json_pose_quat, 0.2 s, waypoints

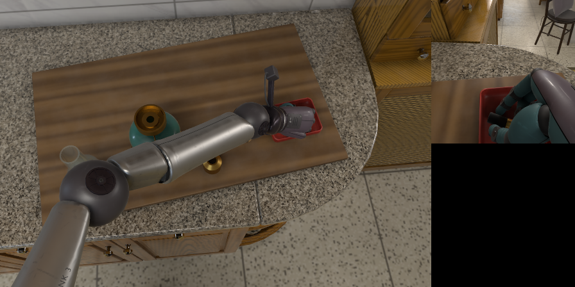R 593 -606 42, 53 -22 -82, -38 -92 0, 9, tips 15 27 124, 16 57 126, 6 44 67, -10 41 60, -22 40 54. Camera 201 -293 893, 37 -10 -92, -22 -98 2
{"arm": {"position": [0.593, -0.606, 0.042], "rotation": [0.059, 0.936, -0.185, 0.294], "gripper": 0.009, "thumb": [0.015, 0.027, 0.124], "index": [0.016, 0.057, 0.126], "middle": [0.006, 0.044, 0.067], "ring": [-0.010, 0.041, 0.060], "little": [-0.022, 0.040, 0.054]}}

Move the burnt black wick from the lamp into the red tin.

{"arm": {"position": [0.590, -0.600, 0.076], "rotation": [0.060, 0.934, -0.185, 0.301], "gripper": 0.031, "thumb": [0.015, 0.015, 0.124], "index": [0.015, 0.076, 0.125], "middle": [0.006, 0.044, 0.069], "ring": [-0.010, 0.041, 0.062], "little": [-0.021, 0.039, 0.057]}}
